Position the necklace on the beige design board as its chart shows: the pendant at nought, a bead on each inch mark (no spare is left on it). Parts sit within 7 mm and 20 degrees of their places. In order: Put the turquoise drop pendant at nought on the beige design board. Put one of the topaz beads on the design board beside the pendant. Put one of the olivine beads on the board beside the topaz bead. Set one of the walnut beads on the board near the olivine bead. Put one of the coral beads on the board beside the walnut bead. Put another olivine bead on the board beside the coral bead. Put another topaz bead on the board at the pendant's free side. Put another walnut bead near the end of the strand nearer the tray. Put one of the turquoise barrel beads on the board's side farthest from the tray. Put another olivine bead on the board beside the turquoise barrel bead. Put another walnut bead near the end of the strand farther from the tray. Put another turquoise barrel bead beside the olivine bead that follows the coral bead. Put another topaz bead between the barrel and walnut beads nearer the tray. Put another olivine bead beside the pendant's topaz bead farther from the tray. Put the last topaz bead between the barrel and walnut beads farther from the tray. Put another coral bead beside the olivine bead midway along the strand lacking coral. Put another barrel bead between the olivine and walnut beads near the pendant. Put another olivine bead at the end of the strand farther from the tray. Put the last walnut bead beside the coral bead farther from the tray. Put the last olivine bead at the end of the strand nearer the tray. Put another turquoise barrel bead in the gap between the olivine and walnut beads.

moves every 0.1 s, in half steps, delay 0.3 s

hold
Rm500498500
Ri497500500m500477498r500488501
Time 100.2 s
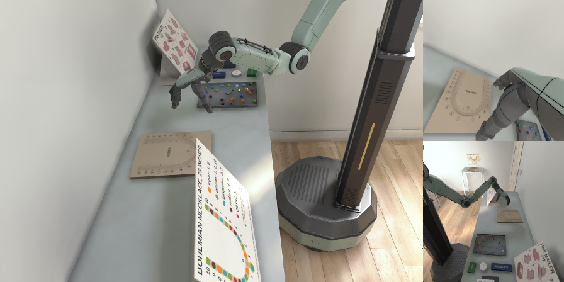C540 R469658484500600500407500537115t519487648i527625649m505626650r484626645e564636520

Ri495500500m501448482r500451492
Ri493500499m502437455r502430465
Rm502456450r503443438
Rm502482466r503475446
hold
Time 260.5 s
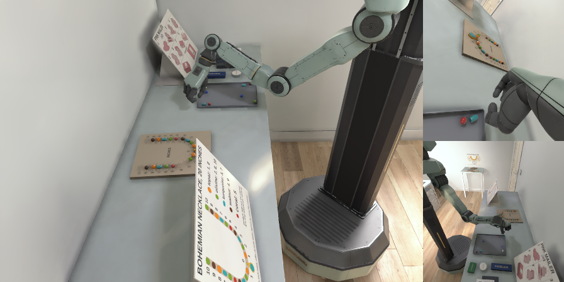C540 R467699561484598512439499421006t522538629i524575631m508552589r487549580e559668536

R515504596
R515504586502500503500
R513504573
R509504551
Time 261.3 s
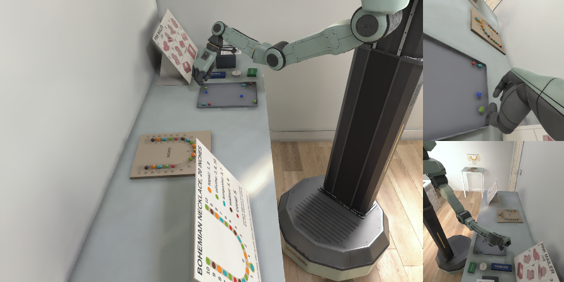C540 R473701601480597514440499420006t522538629i524575631m508552589r487549580e559650559

hold
hold
R500518500
R501536502
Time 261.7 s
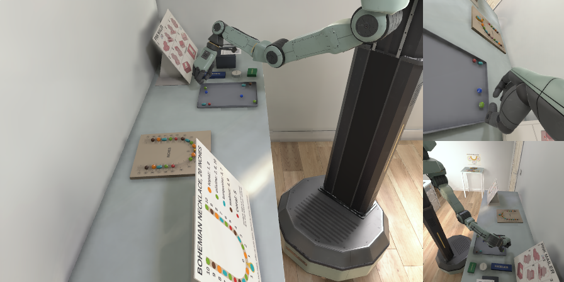C540 R473701602479597515440500420006t522538629i524575631m508552589r487549580e559649559

R503542500
R501536502501500502500t500501500i500498500
R500526500t500505500i500495500
R500516500
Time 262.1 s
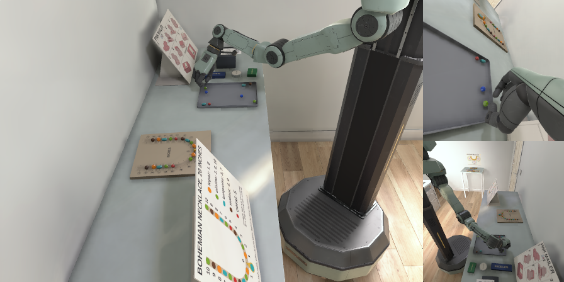C540 R473706602480597515440500420006t522538629i524575631m508552589r487549580e559650559

Ri501495500
Rt500499500i500498500
Rt500500499i500498499r500500499
Rt500502498i500498498m500500496r500500496
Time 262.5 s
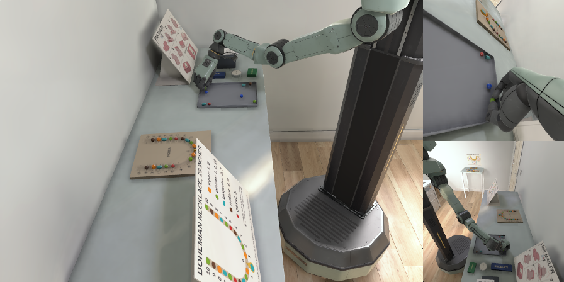C540 R473711602479597515440500420000t522542629i524571631m508552589r487549580e559650559

Rt501504498i501497498
Rm500500496r500500496
Rt500503499m500500496r500500497
Rm500500496r500501497
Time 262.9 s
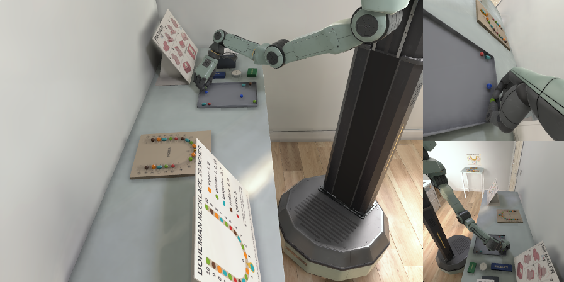C540 R473711602479597516440500420001t522541628i524570631m508552587r487549577e559650559

Rm500500497r500501497
R500490500
R500478497
R496464488
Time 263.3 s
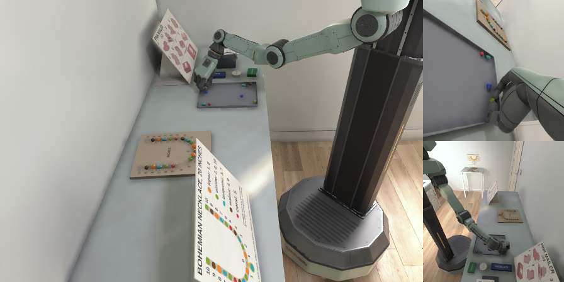C540 R473711602479597516440500420001t522541629i525570631m508552582r487549573e559650559

R491456474
R479460448
R467470423501500502500
R459480406
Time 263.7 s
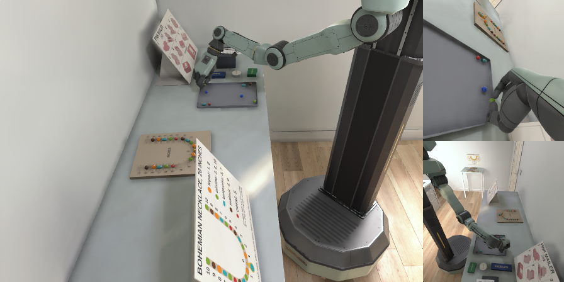C540 R473705601479596516440500420001t522541629i525570631m508552581r487550571e559651558

R457488400501500502500
R458492399
R458496399501500502500
R457498400
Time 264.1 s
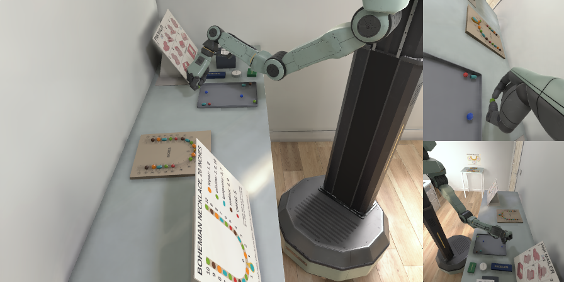C540 R465699583478596517440500420001t522541629i525570631m508552581r487550571e557658549

R456498398500498503500
R457498397501498504500
R458498399
R457496400501500502500
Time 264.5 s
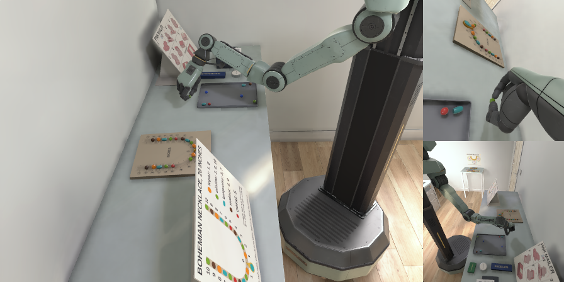C540 R455698561477596518440501420001t522541629i525570631m508552581r487550571e554664536

R457500400502500503500
R458500399
R458500399500500503500
R457498400501500504500
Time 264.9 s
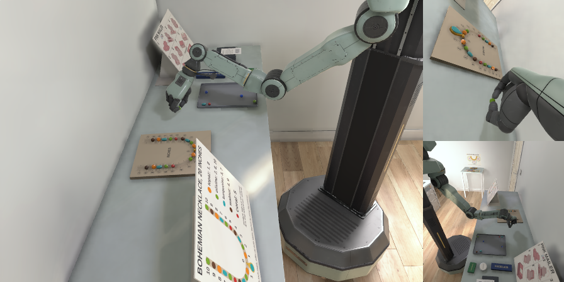C540 R445697538476595519440501420001t522541629i525570631m508552581r487550571e550666525

R457500400
R458500399501500504500t501503499i500497499m500501499
R458500399
R458500399
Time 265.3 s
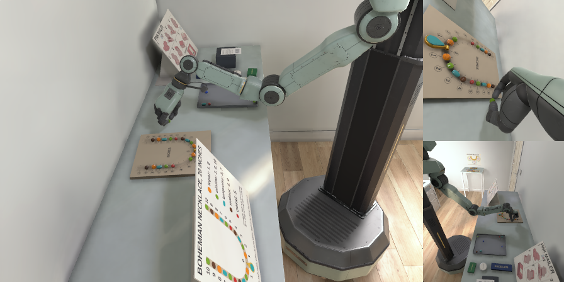C540 R435698515474594520440501420001t522541629i525570631m508552581r487550571e546666514

R457500400502498503500
R457502400
R457504400501500504500
R460510405
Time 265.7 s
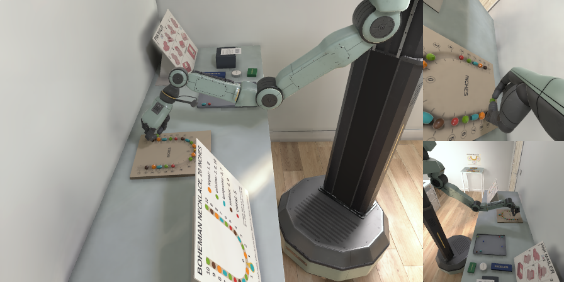C540 R426698492473594521440501420001t522541629i524570631m508553580r487550571e540661503

R464518412501500504500
R472528433
R482536456
R490536480
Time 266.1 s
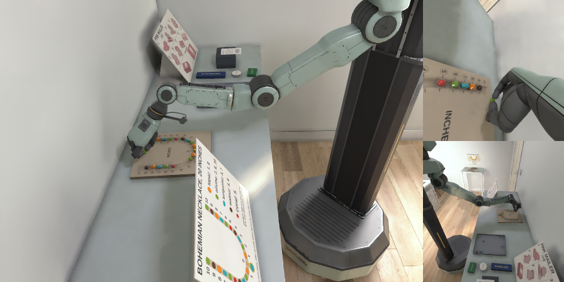C540 R416700471471593522440501420001t523541629i524570631m508553580r487550571e534653492

R496528498
R500520503t500501500i500499500
R500512503t500499500i500501500
hold
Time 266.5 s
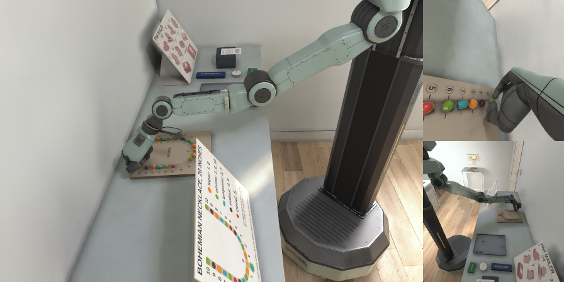C540 R413707462471593523440501420001t523541629i524570631m508553580r487550571e529644486

Rt500498500i500502500
Rt500498500i500503500m500500501r500500501
R500500500t500496500i499505500
Rt500494500i499508499m500499504r500499504
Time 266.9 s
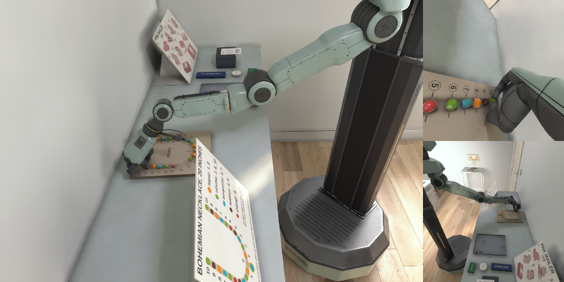C540 R413710462470593522440500420003t522540629i524571631m508553580r487550571e529644486

Rt500496500i499506500m500499506r500499505
Ri500503500m500499506r500499505
R500498500m500500505r500500504
R500490500i500499500
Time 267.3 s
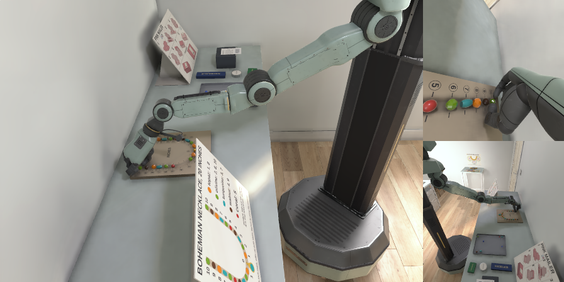C540 R413710462470593522440500420010t522535629i523577630m508553583r487549574e529644486

R501478502
R507466510r500500501
R517458520
R529468535500502500500
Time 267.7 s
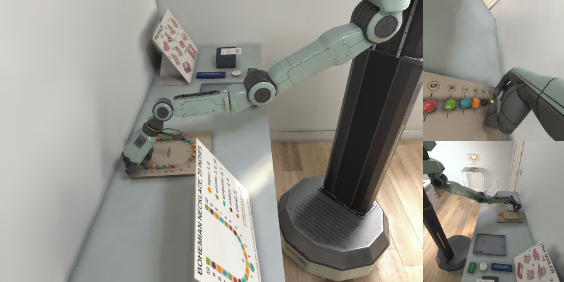C540 R412708462470593522440500420012t522535629i523578631m508552589r487549579e529644486

R539478548502504499500
R547486555
R555490566500504500500
R563494577
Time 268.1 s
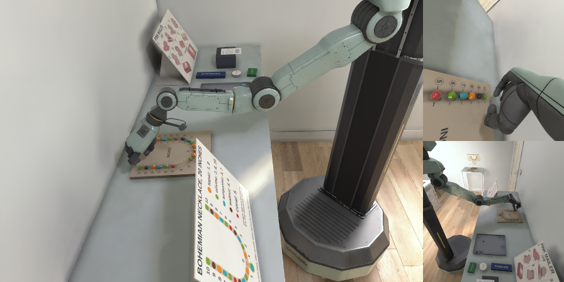C540 R417700468470593523439500421011t522535629i523578631m508552589r487549580e534652488

R568496584500504497500
R568498584500506497500
R568500584500506497500
R568502584500504497500
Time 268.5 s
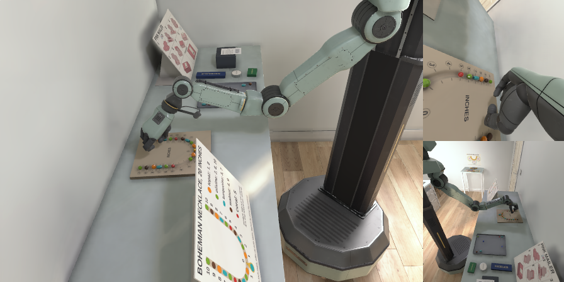C540 R430698484469592523437499422011t522535629i523578631m508552589r487549580e544666495

R570502585500504497500
R570502585500506497500
R568502587
R568502584500504497500
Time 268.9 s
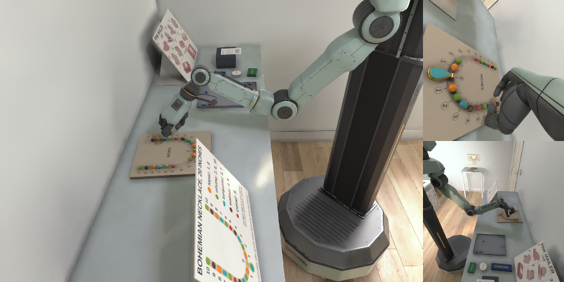C540 R446697502470592524435499424011t522535629i523578631m508552589r487549580e556676503

R570502585500506497500
R570500585500506497500
R570500585
R567502585500504497500
